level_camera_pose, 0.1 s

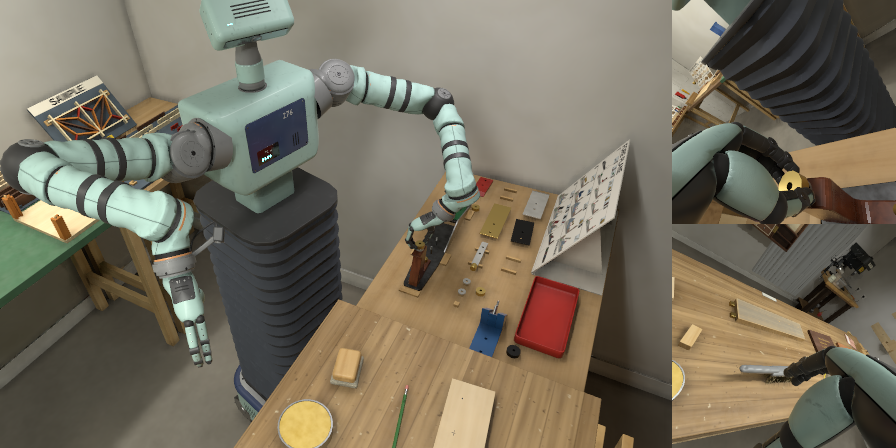R -251 662 530, 0 100 0, 29 0 -96, 81, tips 13 -10 103, 18 89 104, 3 90 105. L 189 943 1052, -1 100 0, 99 1 15, 16, tips 19 -24 104, 20 -53 105, 5 -52 105. Base. Camera 1081, -3 63 77, 100 5 0
R437665383500600500529500404081t500500500i500500500m500500500 L547736513499600500599501515016t500500500i500500500m500500500 B500500500

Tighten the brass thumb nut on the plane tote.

R437665383501600500529500404081 L547736513500600500599500489000t493475490i498514495m500511495
